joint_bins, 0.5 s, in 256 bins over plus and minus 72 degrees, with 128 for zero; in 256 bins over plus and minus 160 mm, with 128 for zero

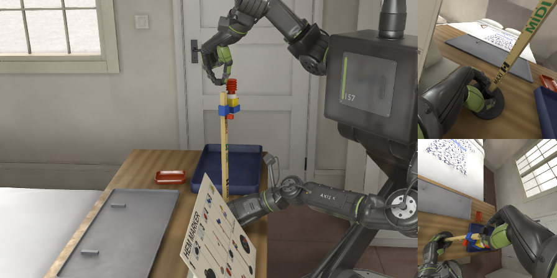R joints 142 29 -122 105 -71 108 -59, 399 -204 418, -15 -5 -99, 39 -92 -1, 6, tips 16 32 124, 16 61 126, 6 45 63, -10 43 56, -22 42 50. L joints 38 10 -85 89 -5 -37 120, 392 -190 34, -5 -80 -60, -100 6 1, 29, tips 14 -24 124, 24 -67 125, 6 -70 125, -10 -43 56, -22 -42 51. Torso joints 306. Base. Camera 1097 785 712, -52 -78 -35, -83 56 -3

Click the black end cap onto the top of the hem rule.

128 128 128 130 128 127 130 0 128 128 128 128 128 128 128 128 128 128 128 128 128 128 128 128 128 128 128 128 128 128 38 128 128 128 128 128 128 128 128 128 128 128 128 128 128 128 128 128 128 128
